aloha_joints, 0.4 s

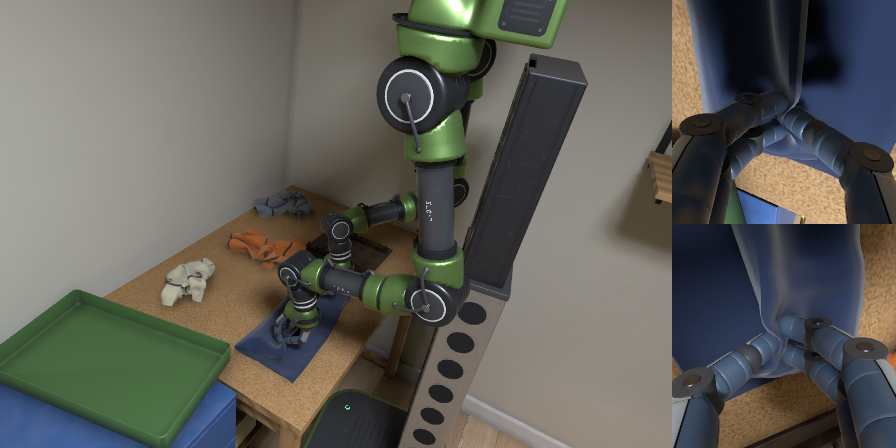R joints -43 -16 96 14 -91 50, 293 -43 56, 37 -5 -93, 92 -13 38, 0, tips 0 -11 146, 12 5 147, -12 4 147. L joints -11 -24 101 1 -95 3, 300 178 51, 37 -5 -93, -92 13 -37, 0, tips 0 8 146, 12 -6 147, -12 -4 148. Torso joints 816. Base. Camera -36 956 939, 25 -81 -52, -92 -37 13
[-0.197, -0.422, 1.760, 0.018, -1.652, 0.059, 0.00, 0.000, 0.008, 0.146, 0.012, -0.006, 0.147, -0.012, -0.004, 0.148, -0.749, -0.275, 1.668, 0.239, -1.593, 0.869, 0.00, 0.000, -0.011, 0.146, 0.012, 0.005, 0.147, -0.012, 0.004, 0.147, 0.816, 0.000, 0.000, 0.000]

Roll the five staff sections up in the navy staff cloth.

[-0.191, -0.415, 1.743, 0.020, -1.673, 0.053, 0.79, 0.000, 0.071, 0.147, 0.012, -0.065, 0.149, -0.012, -0.061, 0.151, -0.746, -0.270, 1.657, 0.260, -1.609, 0.865, 0.77, 0.000, -0.068, 0.148, 0.012, 0.065, 0.150, -0.012, 0.061, 0.150, 0.816, 0.000, 0.000, 0.000]
